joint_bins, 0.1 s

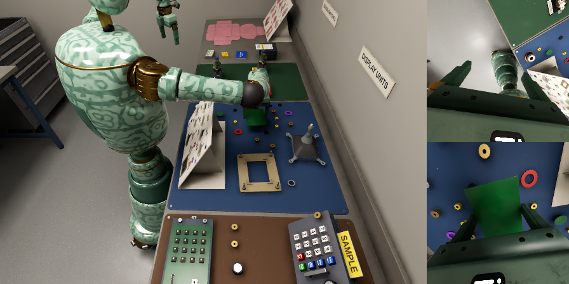R joints 80 48 -99 86 -122 83 -33, 493 -301 68, 0 0 -100, -75 66 0, 95. L joints 123 49 -104 117 145 -108 100, 391 205 337, 0 0 -100, 0 -100 0, 110. Torso joints 418. Base. Camera -249 -892 848, 43 55 -71, 75 -66 -5

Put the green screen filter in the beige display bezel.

128 143 127 142 126 127 127 207 128 128 128 128 128 128 128 255 128 128 128 128
